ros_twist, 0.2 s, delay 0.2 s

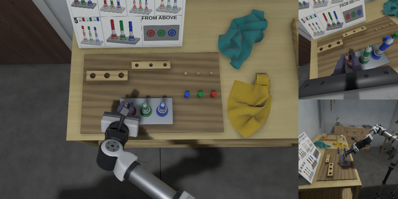R 754 -94 137, 73 -14 -67, -18 -98 1, 19. Base. Camera 573 -183 1001, 23 1 -97, -3 -100 -2

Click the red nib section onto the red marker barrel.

twist: {linear: {x: 0.000, y: 0.000, z: 0.000}, angular: {x: 0.00, y: 0.00, z: 0.00}}
gripper: {position: 0.035}
cmd_vel: {linear: {x: 0.000, y: 0.000}, angular: {z: 0.00}}
